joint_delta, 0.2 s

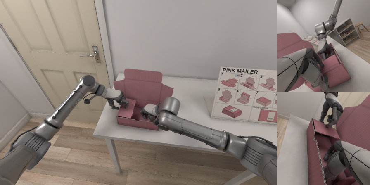R joints 44 30 -65 102 36 -57 28, 597 20 2, 0 2 -100, 64 77 2, 14, tips 16 28 119, 18 70 120, 7 47 79, -11 44 70. L joints 30 35 -16 95 89 -79 -53, 616 173 70, 2 -31 -95, -8 95 -31, 19, tips 16 -25 122, 18 -73 122, 7 -47 80, -11 -44 71. Torso joints 789. Base. Camera 134 11 645, 73 10 -67, 13 -99 0

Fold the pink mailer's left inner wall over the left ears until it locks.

R491495494486491510497508t499497503i498507504m500500500r500500500 L522509452515437487547485t501488497i502511497m500500496r500500497 T499 B500500500
